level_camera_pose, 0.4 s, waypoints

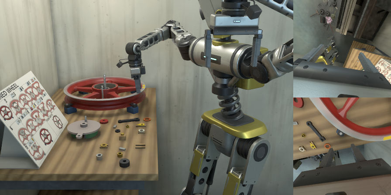R -46 482 1559, 11 99 0, 4 -1 100, 55. L 218 183 820, 0 100 0, -100 0 -3, 110. Base. Camera 616, 0 32 95, 100 1 0
R488621640511599500504499600055 L555546455500600500400500497110 B500500500

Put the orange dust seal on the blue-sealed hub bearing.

R498642615526597499502500600055 L554546455
